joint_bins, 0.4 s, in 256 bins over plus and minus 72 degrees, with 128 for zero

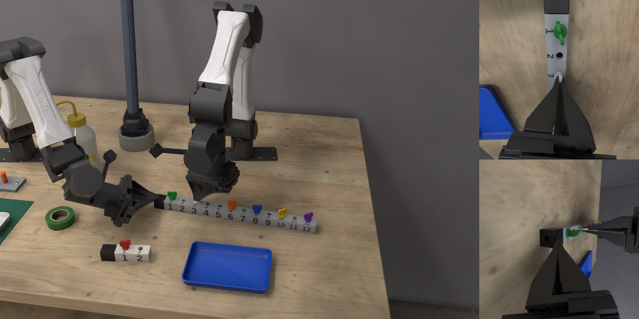R joints 40 29 118 -11 39 52, 283 87 32, -16 88 -45, -8 45 89, 0. L joints 16 2 121 57 90 80, 299 188 44, 1 0 -100, -90 43 0, 2. Camera 1117 256 710, -82 3 -57, 3 100 1

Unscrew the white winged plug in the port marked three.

128 128 128 128 128 128 0 133 139 116 128 128 61 109
